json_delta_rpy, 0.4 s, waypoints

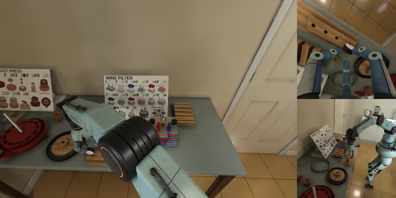R 427 513 959, 0 -1 -100, 1 100 -1, 36, tips 0 -26 147, 22 13 146, -22 13 146. Base. Head 1 40. Camera 55 212 1567, 77 2 -64, 3 -100 0

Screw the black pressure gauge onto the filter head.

{"arm": {"position": {"x": 0.0, "y": -1.2, "z": -47.7}, "rotation": {"roll": 0.5, "pitch": -0.5, "yaw": 0.0}, "thumb": {"thumb_x": 0.0, "thumb_y": 0.3, "thumb_z": 0.0}, "index": {"index_x": 0.6, "index_y": -0.1, "index_z": 0.0}, "middle": {"middle_x": -0.1, "middle_y": 0.1, "middle_z": -0.1}}, "base": {"forward": 0.1, "left": 0.1, "turn_left": 0.0}, "head": {"pan": -0.1, "tilt": 0.0}}
